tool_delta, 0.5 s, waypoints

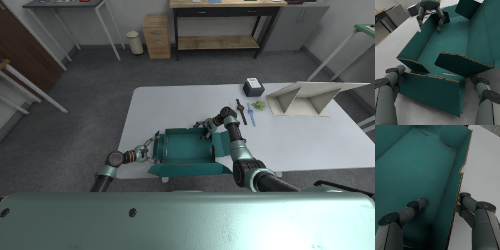R 68 714 398, -66 75 -6, -40 -28 87, 43, tips 0 -30 145, 12 30 146, -12 31 147. L -162 689 276, 71 54 45, 30 35 -89, 125, tips 0 71 145, 12 -69 147, -12 -73 146. Base. Head 0 57. Camera 741, 0 84 54, 100 0 0

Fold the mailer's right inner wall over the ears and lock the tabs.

R494494511499500499510t500488503i500495500m500501500 L513481503488493486478t500495501i500508500m500511501 B500500500
